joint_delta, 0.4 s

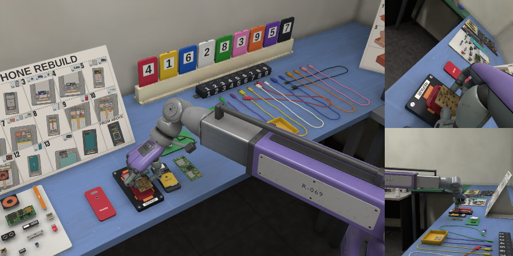R joints 24 86 120 39 -76 -80, 665 -143 33, 3 3 -100, 65 76 4, 13, tips 17 24 104, 17 71 105, 7 34 79, -8 29 71, -17 31 63. Torso joints 592. Base. Camera 363 553 851, 18 -75 -63, -96 -26 3

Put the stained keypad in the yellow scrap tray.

R559516482504450464487t500502499i500496499m500500499r500500498l501500501 B500500500
